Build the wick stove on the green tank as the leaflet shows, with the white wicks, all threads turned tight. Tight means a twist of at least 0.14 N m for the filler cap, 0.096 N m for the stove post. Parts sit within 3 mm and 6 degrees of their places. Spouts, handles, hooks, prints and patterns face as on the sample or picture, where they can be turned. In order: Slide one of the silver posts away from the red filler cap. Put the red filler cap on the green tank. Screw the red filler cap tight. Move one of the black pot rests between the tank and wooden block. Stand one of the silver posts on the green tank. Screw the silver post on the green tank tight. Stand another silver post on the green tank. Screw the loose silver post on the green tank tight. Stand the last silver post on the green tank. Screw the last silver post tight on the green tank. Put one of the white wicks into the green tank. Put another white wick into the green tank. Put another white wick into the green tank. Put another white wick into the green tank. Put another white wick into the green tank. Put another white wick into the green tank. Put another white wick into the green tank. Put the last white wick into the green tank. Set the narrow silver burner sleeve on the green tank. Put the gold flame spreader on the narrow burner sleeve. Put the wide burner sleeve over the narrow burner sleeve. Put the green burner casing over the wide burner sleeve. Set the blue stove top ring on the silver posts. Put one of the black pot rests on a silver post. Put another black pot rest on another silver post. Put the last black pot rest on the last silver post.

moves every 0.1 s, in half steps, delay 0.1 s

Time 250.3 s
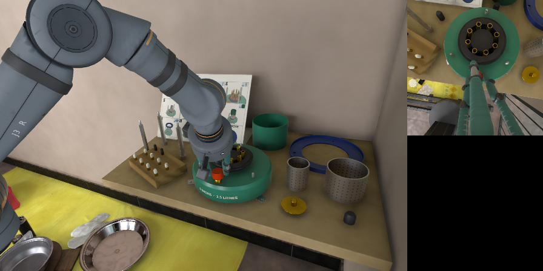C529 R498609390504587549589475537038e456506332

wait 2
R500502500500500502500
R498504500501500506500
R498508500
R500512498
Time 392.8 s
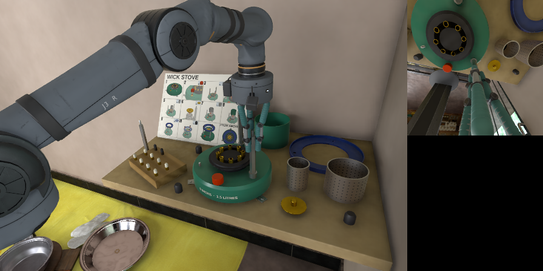C529 R524593391500600499593500538014e482514350

R500500500500608500500
R500500500500608500500
R500500500500608500500
R500500500500608500500
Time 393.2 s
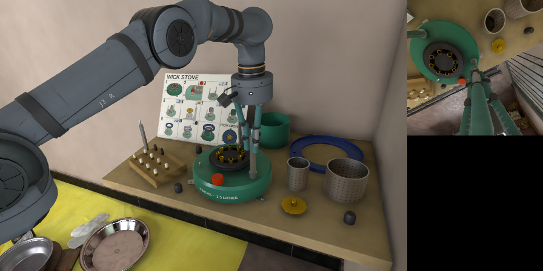C529 R524593391500600500595500469014e482514350

R500500500500610500500
R500500500500608500500
R500500500500608500500
R500500500500608500500
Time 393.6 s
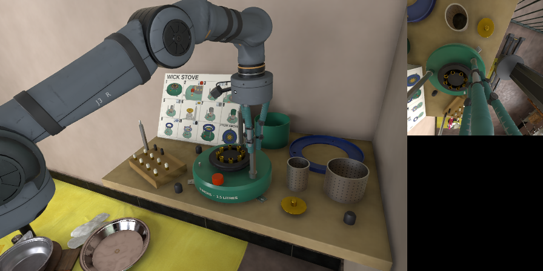C529 R524593391500600499543500410014e481514351

R500500500500608500500
R500500500500608500500
R500500500500610500500
R500500500500608500500
